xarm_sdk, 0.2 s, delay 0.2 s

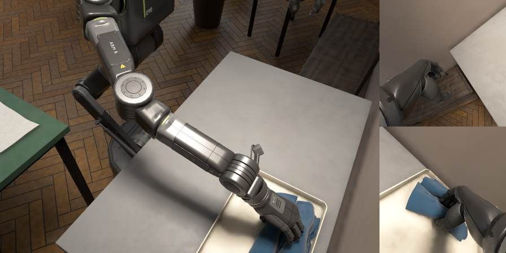R 702 -414 29, 11 1 -99, 99 11 11, 48, tips 15 15 124, 21 78 126, 4 78 125, -12 78 122, -27 80 110. L 525 297 244, 0 0 -100, -100 7 0, 47, tips 15 -15 124, 21 -78 125, 4 -78 125, -13 -78 121, -28 -80 110. Base. Camera 640 -800 767, -30 58 -75, 88 48 1
right.set_servo_cartesian([701.9, -413.6, 28.6, 173.6, 0.0, 96.2])
right.set_gripper_position(423)
right.move_thumb(14.8, 15.3, 124.3)
right.move_index(21.0, 78.2, 125.7)
right.move_middle(3.9, 78.0, 125.5)
right.move_ring(-12.5, 78.4, 122.0)
right.move_little(-27.2, 80.2, 109.6)
left.set_servo_cartesian([524.9, 297.4, 243.9, -179.9, 0.1, -94.1])
left.set_gripper_position(419)
left.move_thumb(15.2, -15.5, 124.2)
left.move_index(21.0, -77.7, 125.2)
left.move_middle(3.6, -77.9, 125.1)
left.move_ring(-12.5, -78.1, 121.4)
left.move_little(-28.0, -80.3, 109.6)
base.move(0.0, 0.0, 0.0)

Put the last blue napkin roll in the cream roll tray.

right.set_servo_cartesian([697.9, -414.0, 31.1, 175.8, -0.1, 96.1])
right.set_gripper_position(419)
right.move_thumb(14.8, 15.5, 124.3)
right.move_index(20.9, 78.1, 125.7)
right.move_middle(3.9, 78.2, 125.4)
right.move_ring(-12.5, 77.7, 122.1)
right.move_little(-27.0, 79.7, 109.3)
left.set_servo_cartesian([524.7, 297.1, 244.1, -179.9, 0.1, -94.1])
left.set_gripper_position(422)
left.move_thumb(15.3, -15.7, 124.2)
left.move_index(21.0, -78.2, 125.1)
left.move_middle(3.7, -78.5, 125.0)
left.move_ring(-12.4, -77.7, 121.3)
left.move_little(-28.0, -79.6, 108.9)
base.move(0.1, 0.1, 0.0)
